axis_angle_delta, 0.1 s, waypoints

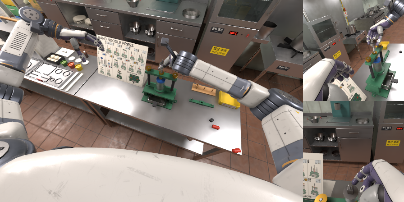R 618 28 1083, 26 57 -78, 93 -38 3, 27, tips 14 17 124, 15 75 125, 6 44 74, -10 41 65, -22 40 57. L 566 375 1143, -15 -42 -90, -59 76 -26, 90, tips 15 6 124, 20 -99 125, 4 -99 125, -12 -99 121, -28 -99 105. Base. Head 9 58. Camera 118 10 1505, 52 8 -85, 16 -99 0

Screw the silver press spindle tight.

right position: 0.1 0.1 0.0; rotation: -0.93 0.32 0.20 9.8; gripper: 2.8; thumb: 0.0 -0.1 0.0; index: 0.0 0.0 0.0; middle: 0.0 0.0 0.0; ring: 0.0 -0.1 0.1; little: 0.1 0.0 0.1
left position: 0.0 0.0 0.0; rotation: 0.44 0.57 0.70 0.5; gripper: 9.1; thumb: 0.0 0.0 0.0; index: 0.0 -0.1 0.0; middle: 0.0 0.1 0.0; little: 0.0 0.1 0.0
base: 0.0 0.0 0.0
head: -0.1 0.0
